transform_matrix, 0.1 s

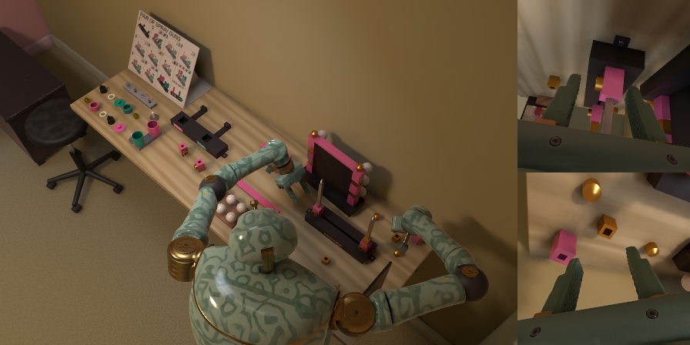R 538 -342 115, 33 6 -94, -15 99 1, 49. L 571 46 103, -25 -56 -79, 91 -41 0, 51. Base. Camera -411 -201 1641, 54 23 -81, 35 -94 -3
right matrix: -0.932 -0.150 0.330 0.538 -0.138 0.989 0.060 -0.342 -0.336 0.010 -0.942 0.115; gripper: 0.049
left matrix: 0.328 0.911 -0.249 0.571 0.720 -0.412 -0.558 0.046 -0.611 0.004 -0.791 0.103; gripper: 0.051
base: 0.000 0.000 0.000

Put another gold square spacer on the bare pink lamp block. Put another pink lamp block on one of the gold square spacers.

right matrix: -0.960 0.012 0.280 0.548 0.013 1.000 0.002 -0.356 -0.280 0.005 -0.960 0.110
left matrix: 0.352 0.904 -0.241 0.548 0.748 -0.426 -0.509 0.095 -0.563 -0.002 -0.826 0.107; gripper: 0.046
